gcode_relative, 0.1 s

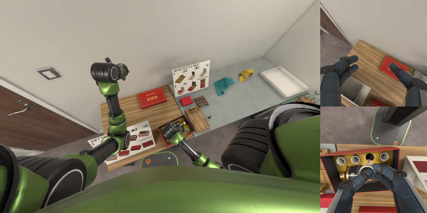R 281 -155 951, 0 0 -100, -33 94 0, 0, tips 0 -6 144, 12 5 146, -12 6 146. L 576 178 1297, 45 35 -82, 61 -80 0, 70, tips 0 44 145, 12 -43 146, -12 -42 147. Base. Camera 97 -9 1783, 47 -6 -88, -13 -99 0

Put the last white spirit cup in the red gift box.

T1 G91 G1 X0.0 Y-0.8 Z-15.9 A0.0 B-0.2 C0.0 S0.5
T2 G91 G1 X0.0 Y0.0 Z0.0 A0.0 B0.0 C0.0 S70.4
